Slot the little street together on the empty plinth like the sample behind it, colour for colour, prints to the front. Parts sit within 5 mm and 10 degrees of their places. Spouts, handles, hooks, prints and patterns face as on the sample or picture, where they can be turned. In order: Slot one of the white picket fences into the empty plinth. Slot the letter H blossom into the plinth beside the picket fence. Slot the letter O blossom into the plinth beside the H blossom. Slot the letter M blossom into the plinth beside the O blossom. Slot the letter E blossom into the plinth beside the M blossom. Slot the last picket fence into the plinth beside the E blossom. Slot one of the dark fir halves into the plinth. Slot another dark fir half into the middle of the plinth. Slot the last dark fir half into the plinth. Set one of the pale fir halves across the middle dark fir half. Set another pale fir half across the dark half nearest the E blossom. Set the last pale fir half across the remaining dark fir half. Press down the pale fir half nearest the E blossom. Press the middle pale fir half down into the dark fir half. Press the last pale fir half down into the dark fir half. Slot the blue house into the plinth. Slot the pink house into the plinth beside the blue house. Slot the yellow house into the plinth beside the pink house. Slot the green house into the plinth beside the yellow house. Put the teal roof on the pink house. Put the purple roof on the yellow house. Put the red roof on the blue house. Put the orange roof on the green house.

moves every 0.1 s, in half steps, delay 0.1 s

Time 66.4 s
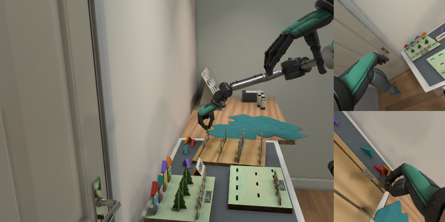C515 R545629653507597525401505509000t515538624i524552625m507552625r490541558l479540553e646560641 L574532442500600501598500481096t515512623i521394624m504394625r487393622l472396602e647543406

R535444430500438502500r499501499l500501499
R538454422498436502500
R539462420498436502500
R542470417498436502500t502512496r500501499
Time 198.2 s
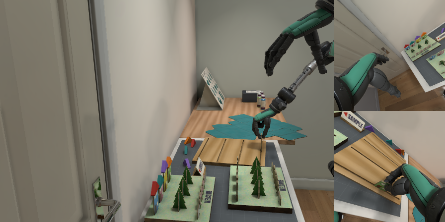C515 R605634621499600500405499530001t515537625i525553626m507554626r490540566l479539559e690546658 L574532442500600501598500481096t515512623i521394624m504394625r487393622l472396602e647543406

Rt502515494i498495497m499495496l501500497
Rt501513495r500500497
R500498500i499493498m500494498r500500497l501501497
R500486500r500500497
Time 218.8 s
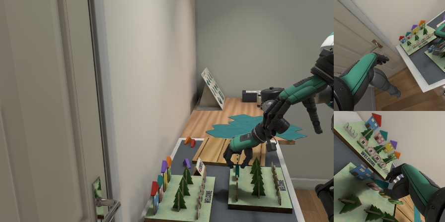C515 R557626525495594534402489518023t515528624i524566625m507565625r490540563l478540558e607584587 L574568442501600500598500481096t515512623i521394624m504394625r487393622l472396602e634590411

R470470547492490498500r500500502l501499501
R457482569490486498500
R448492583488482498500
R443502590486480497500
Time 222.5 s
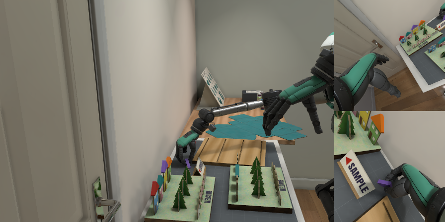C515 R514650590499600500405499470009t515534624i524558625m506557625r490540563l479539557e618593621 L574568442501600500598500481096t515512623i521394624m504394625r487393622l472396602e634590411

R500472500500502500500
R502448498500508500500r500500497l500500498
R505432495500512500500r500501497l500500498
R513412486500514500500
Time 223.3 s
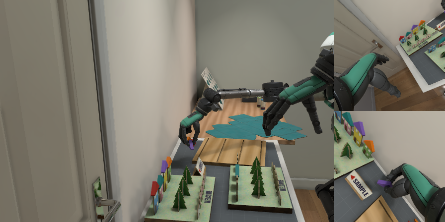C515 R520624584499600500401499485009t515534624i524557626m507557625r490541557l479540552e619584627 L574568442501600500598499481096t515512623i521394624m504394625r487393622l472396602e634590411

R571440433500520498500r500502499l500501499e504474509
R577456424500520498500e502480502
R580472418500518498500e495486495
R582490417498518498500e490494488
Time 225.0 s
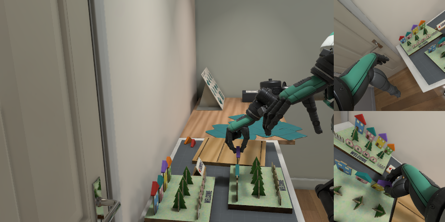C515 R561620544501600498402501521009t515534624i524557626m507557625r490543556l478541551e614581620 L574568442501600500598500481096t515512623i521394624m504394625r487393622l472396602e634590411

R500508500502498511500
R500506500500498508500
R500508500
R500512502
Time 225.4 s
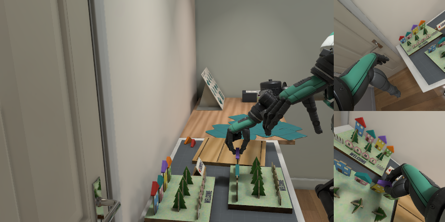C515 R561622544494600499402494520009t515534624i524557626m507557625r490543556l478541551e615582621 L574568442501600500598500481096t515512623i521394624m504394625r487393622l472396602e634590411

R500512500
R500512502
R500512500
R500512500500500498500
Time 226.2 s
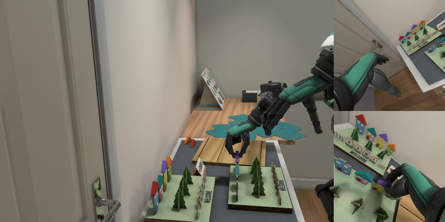C515 R561625544494600499402495520008t515534624i524557626m507557625r490543556l478541551e615584621 L574568442501600500598500481096t515512623i521394624m504394625r487393622l472396602e634590411

Rt501506498i499497498m500497499
R500502500t499500500i500499500m500499500
Rt500499500i500501500m500501500
Rt500499500i500502500m500502500
Rt500498500i500503500m500503500
R500500500t500498500i500503500m500503500
Rt500495500i500507500m500507500r500499504l500499503
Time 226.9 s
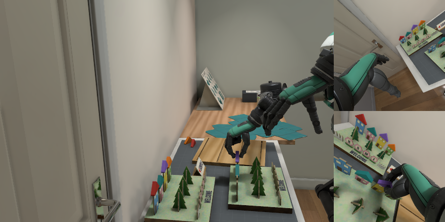C515 R561625544495600499402495520013t515531624i524559625m507559625r490543556l478541551e615584621 L574568442501600500598500481096t515512623i521394624m504394625r487393622l472396602e634590411

Rt500497500
Ri500504500r500498507l501498506
Rl500499504
Rr500501503l500500502
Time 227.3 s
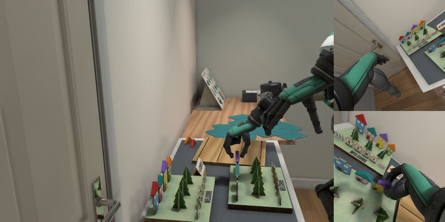C515 R561625544495600499402495520023t515528624i524566625m507566625r490541561l478540555e615584621 L574568442500600500598500481096t515512623i521394624m504394625r487393622l472396602e634590411

Rr500500502l500500502
Rr500500502
hold
Rl501500502
R500494500r500499501
R500482500
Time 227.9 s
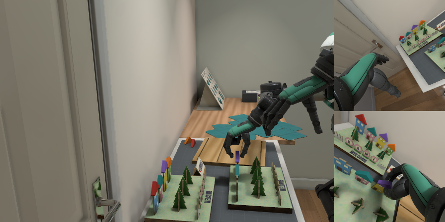C515 R561625544495600499402495520024t515527624i524566625m507566625r490541565l478539558e615584621 L574568442501600500598500481096t515512623i521394624m504394625r487393622l472396602e634590411

R500470502
R499462506
R494464521502502500500e504476511
R487472542506502501500
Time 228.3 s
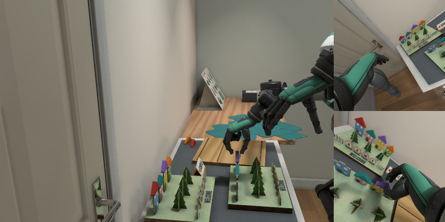C515 R561620545495600499402495520024t515527624i524566625m507566625r490540566l479539560e615582621 L574568442501600500598500481096t515512623i521394624m504394625r487393622l472396602e634590411

R480484567508502502500
R474496587508502500500
R470504598508502500500
R469510602510502500500
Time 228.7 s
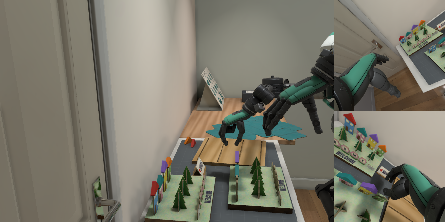C515 R558616555494600503402493521024t515527624i524566625m507566625r490540566l479539560e619579628 L574568442500600500598500481096t515512623i521394624m504394625r487393622l472396602e634590411

R469512602512502500500e536494544
R469516602512502500500e537494540
R469516602510502502500e535498536
R469520602510504502500e536504534
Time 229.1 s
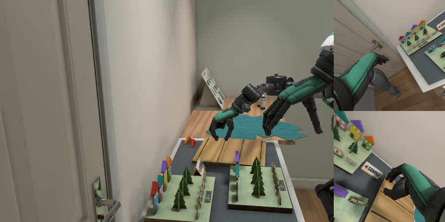C515 R550619578494599511403492522024t515527624i524566625m507566625r490540566l479539560e626578637 L574568442501600500598500481096t515512623i521394624m504394625r487393622l472396602e634590411

R469522602510504502500e531504529
R469522602510502500500e528502524
R469522602512502500500e525502519
R469522600512502502500e521504515
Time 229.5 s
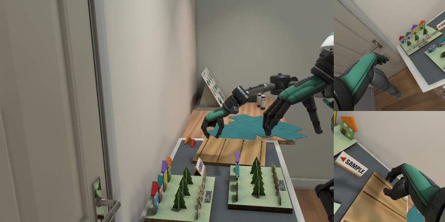C515 R544623599494598518403490523024t515527624i524566625m507566625r490540566l479539560e633579644 L574569442501600500598500481096t515512623i521394624m504394625r487393622l472396602e634590411

R469526600510502502500e518506512
R469528600510502502500e516506511
R469530602510504500500
R469530600512504502500
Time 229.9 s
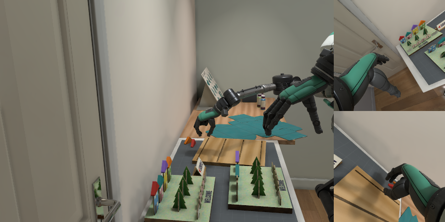C515 R537628620494596526404488524024t515527624i524566625m507566625r490540566l479539560e637580646 L574568442500600500598500481096t515512623i521394624m504394625r487393622l472396602e634590411

R470530596512502502500
R473532590510502502500
R475530581508502500500
R478530567508502502500
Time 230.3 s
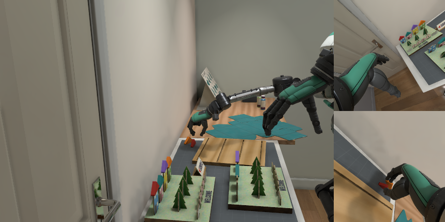C515 R531635640494594533404485525024t515527624i524566625m507566625r490540566l479539560e637582646 L574568442500600500598500481096t515512623i521394624m504394625r487393622l472396602e634590411

R484526548508500502500
R492522529
R495514515e495498497
hold
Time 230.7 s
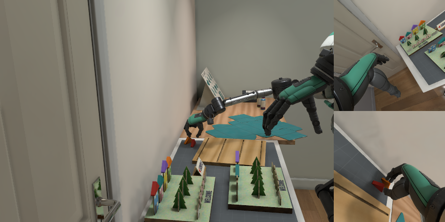C515 R527640651494593537404484525024t515527624i524566625m507566625r490540566l479539560e636585645 L574568442501600500598500481096t515512623i521394624m504394625r487393622l472396602e634590411

hold
hold
hold
R500504502500502500500
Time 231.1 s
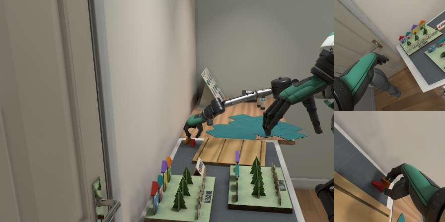C515 R527641652494593537404484525024t515527624i524566625m507566625r490540566l479539560e635584645 L574568442501600500598500481096t515512623i521394624m504394625r487393622l472396602e634590411

R499508504
R499514506500502502500
R499518506
R499526504
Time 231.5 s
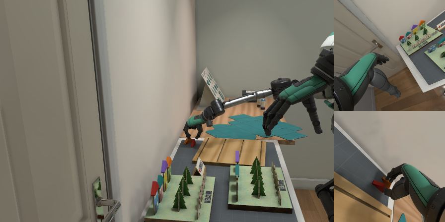C515 R526643652494593537405483526024t515527624i524566625m507566625r490540566l479539560e635585644 L574568442501600500598500481096t515512623i521394624m504394625r487393622l472396602e634590411

R500530502t500503500i500497500m500497500
R500530500t500505500i500495500m500495500
R502522500i500495500m500495500
R500510500t500504500i500494500m500495500
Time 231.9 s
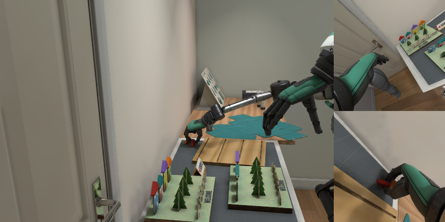C515 R526649653494593537405483526017t515531624i524562626m507563625r490540566l479539560e634587643 L574568442501600500598500481096t515512623i521394624m504394625r487393622l472396602e634590411

Rt500504500i500495500m500495500
Rt500504500i500494500m500494500
Rt501500500i500499500m500499500
Rt501505498i499497498m499498498l500500499
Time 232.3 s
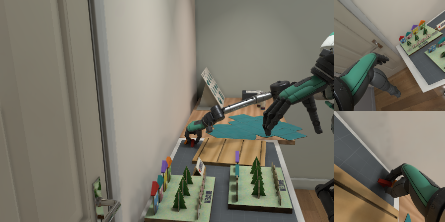C515 R526650653494593537405483526011t515533625i524558626m507559626r490540566l479539560e634588643 L574568442500600500598500481096t515512623i521394624m504394625r487393622l472396602e634590411

Rt501511496i498496498m499496497r500500497l500500497
Rt501514495i498494497m499494497
Rt501513496i499494498m500495498r500500497
R500496500r500500497l501501498
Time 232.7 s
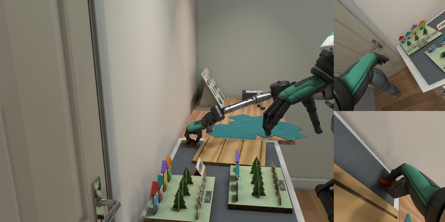C515 R526650653494593537405483526009t515534624i523558625m506558625r490540563l479539557e634588643 L574568442501600500598500481096t515512623i521394624m504394625r487393622l472396602e634590411

R501488496l501501498
R502476490r500500497l501501498
R506468473r500500497l500500498
R510462451
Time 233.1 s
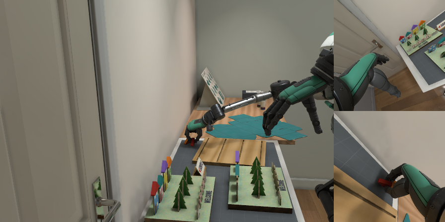C515 R527647652494593537405483526009t515534624i524557625m507558625r490540560l479540555e635587643 L574568442501600500598499481096t515512623i521394624m504394625r487393622l472396602e634590411

R513460427500498500500r500501497l500500498
R516458411e496482499
R518460402500498500500e487484493
R517462395500498500500r499501499l500501498e482488488
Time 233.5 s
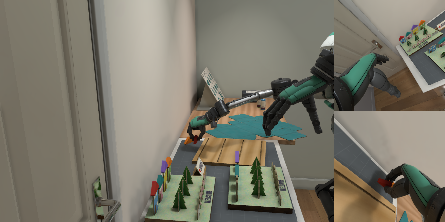C515 R529639636493593537405483525009t515534624i524557625m507558625r490541557l479540552e635585644 L574568442501600500598500481096t515512623i521394624m504394625r487393622l472396602e634590411

R520468394e479492485
R518466391500498500500e473490480
R518468391500498498500r500502499
R518470391500496498500
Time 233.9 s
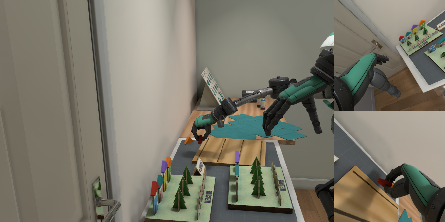C515 R533633617492593537405482524009t515534624i524557625m507558625r490541557l478541551e631582642 L574569442501600500598499481096t515512623i521394624m504394625r487393622l472396602e634590411

R518470391
R520472392e463494460
R519474389498498500500e459490453
R519476389e459490449
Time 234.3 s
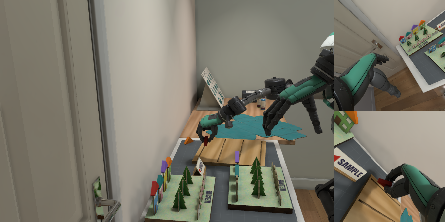C515 R538626593492593537404483522009t515534624i524557625m507558625r490543556l478541551e624582634 L574568442501600500598500481096t515512623i521394624m504394625r487393622l472396602e634590411

R521478390500498498500e459494443
R521476390500498500500e460494437
R521478390500496500500e461494431
R519478389e464494425
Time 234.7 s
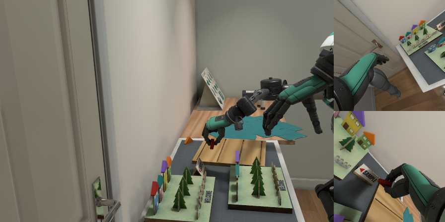C515 R542622570491593536404483520009t515534624i524557625m507558625r490543556l478541551e616580623 L574568442501600500598499481096t515512623i521394624m504394625r487393622l472396602e634590411

R519480389e468494420
R519482389500498500500e471494414
R521486390e475496411
R521486390500496500500e482496410
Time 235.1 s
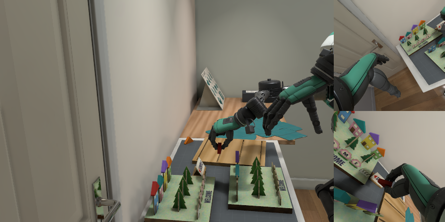C515 R546618548491593537403483519009t515534624i524557625m507558625r490543556l478541551e609579607 L574568442501600500598499481096t515512623i521394624m504394625r487393622l472396602e634590411

R521488388e486482407
R521492390e493472405
R520498392498498500500e499482404
R517502397498496500500e507494407
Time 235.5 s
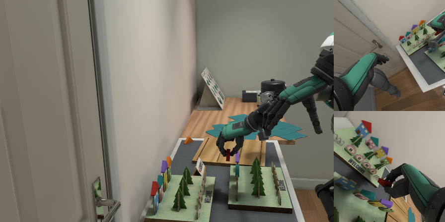C515 R550616525490593537403483517009t515534624i524557625m507558625r490543556l478541551e606576587 L574568442501600500598499481096t515512623i521394624m504394625r487393622l472396602e634590411

R516512413
R512518433500498502500
R508524459
R504524478
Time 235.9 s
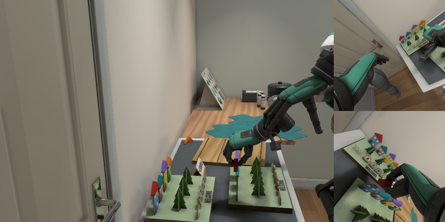C515 R553619508490593536403483516009t515534624i524557625m507558625r490543556l478541551e608576570 L574568442501600500598500481096t515512623i521394624m504394625r487393622l472396602e634590411

R501514494
hold
R500500500
hold
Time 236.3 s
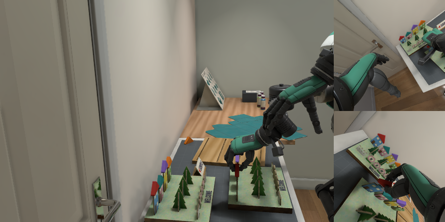C515 R553622507490593536403483516009t515534624i524557625m507558625r490543556l478541551e609577568 L574568442501600500598500481096t515512623i521394624m504394625r487393622l472396602e634590411

hold
R500506500499500496500
R500512502497500493500
R500512502497500493500
R500508500499500496500
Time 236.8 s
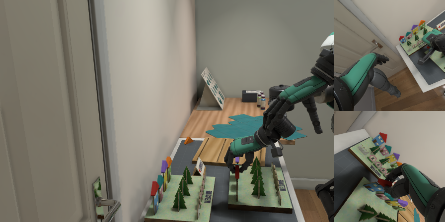C515 R553623507492593535402486516009t515534624i524557625m507558625r490543556l478541551e609578567 L574568442501600500598500481096t515512623i521394624m504394625r487393622l472396602e634590411

R500508500499500496500
R500510500
R500512500500502500500
R500512500
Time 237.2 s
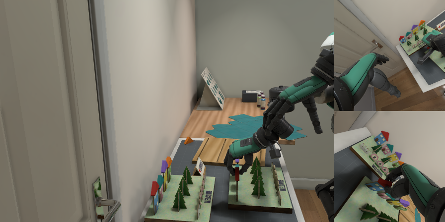C515 R553625507495594534402489516009t515534624i524557625m507558625r490543556l478541551e609579567 L574568442500600500598500481096t515512623i521394624m504394625r487393622l472396602e634590411

R500514500500502500500
R500512500500502500500
hold
hold
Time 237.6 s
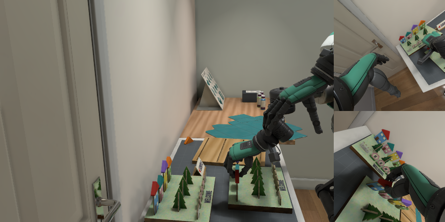C515 R553627507495594534402488518009t514534624i524557625m507558625r490543556l478541551e609580567 L574568442500600500598500481096t515512623i521394624m504394625r487393622l472396602e634590411

Rt501509498i499496499m500496499
R500500500t500503499i500499499m500499499
Rt500499500i500501500m500501500
Rt500499500i500501500m500501500
Rt500498500i500502500m500502500
Rt500498500i500503500m500503500
Rt500495500i500506500m500506500r500499501l500499501
Rt501496500r500499502l501497503
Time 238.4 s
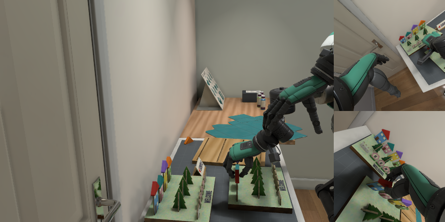C515 R553628507495594534402488517015t514531624i524561625m507561625r490543556l478541551e609581566 L574568442501600500598500481096t515512623i521394624m504394625r487393622l472396602e634590411

Ri500504500r500498506l500499504
R500496500r500499504l500499503
R500486500r500499507l500501504
R502474500l501499504
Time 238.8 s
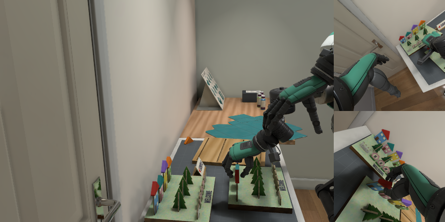C515 R553627507495594534402488517023t515528624i524565625m507566625r490541561l478540555e609581566 L574568442501600500598500481096t515512623i521394624m504394625r487393622l472396602e634590411

R501464506500502500500
R499462516498504500500r500500502l501499502
R492470541496506501500l500500502e489482543
R486480569496506501500
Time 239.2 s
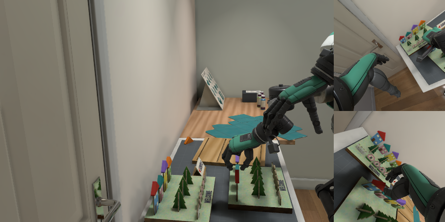C515 R553621508495594534402488519023t515528624i524566625m507566625r490541565l479539558e609578568 L574568442500600500598500481096t515512623i521394624m504394625r487393622l472396602e634590411

R481490594496508501500
R478494608495512503500e492482596
R479500614493512503500e496478597
R478502616493512503500e504488599
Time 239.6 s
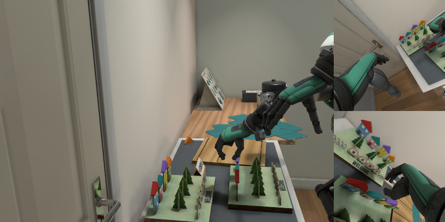C515 R550619525495595531404487525023t515528624i524566625m507566625r490541566l479539560e606576584 L574568442501600500598500481096t515512623i521394624m504394625r487393622l472396602e634590411

R478508616494512501500e511504596
R478510616495512503500e518506591
R479510614495512503500e523506586
R479510614495512503500e528506583
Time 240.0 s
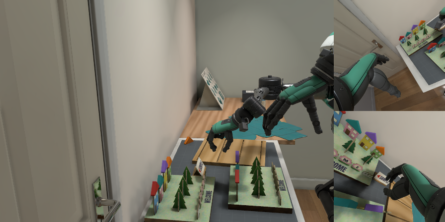C515 R544620551496596527407486534023t515528624i524566625m507566625r490541566l479539560e608575604 L574568442500600500598500481096t515512623i521394624m504394625r487393622l472396602e634590411

R479512614495510503500e531508578
R479514614495510503500e534508572
R479512614495512503500e537516567
R479514614495512503500
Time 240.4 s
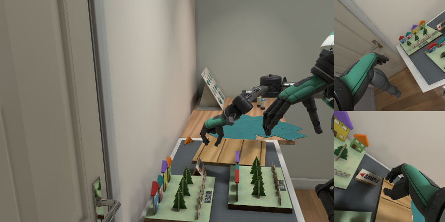C515 R540623574495597523410486542023t515528624i524566625m507566625r490541566l479539560e614576620 L574568442500600500598500481096t515512623i521394624m504394625r487393622l472396602e634590411

R479516614495512505500
R477516614495512505500
R479516614495512505500
R479516614495510505500e536504542
